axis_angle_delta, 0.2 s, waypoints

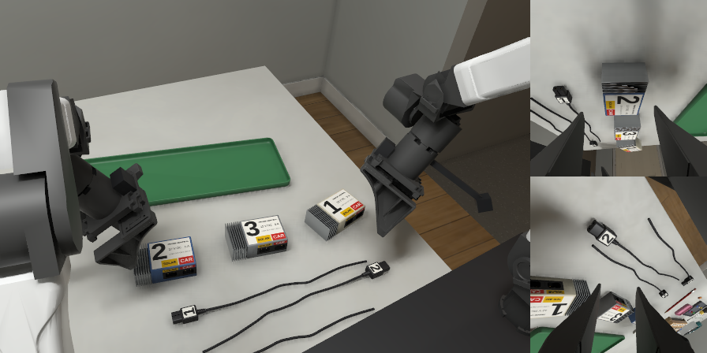R 279 -229 101, 6 56 -83, -56 70 43, 38. L 443 154 87, -10 -54 -84, 99 -15 -2, 75. Camera -41 231 667, 61 -41 -68, -50 -86 7

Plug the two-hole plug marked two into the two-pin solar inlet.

right position: -1.7 -0.2 -2.4; rotation: -0.20 -0.46 0.87 39.4
left position: 0.8 -0.3 -1.7; rotation: 0.11 -0.14 -0.98 5.2
